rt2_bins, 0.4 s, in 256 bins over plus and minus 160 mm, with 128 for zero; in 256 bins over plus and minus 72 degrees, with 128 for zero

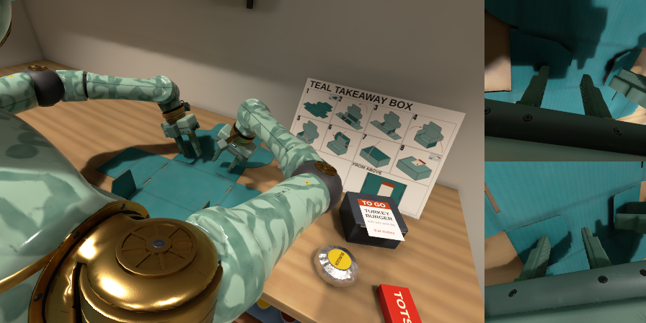R 577 -54 33, 1 43 -90, 1 90 43, 45. L 580 60 32, -1 -41 -91, -2 -91 41, 45. Base. Camera 2 -337 523, 75 28 -60, 40 -91 6

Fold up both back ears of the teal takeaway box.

0 128 121 144 121 129 128 151 129 135 145 135 128 128 151 128 128 128
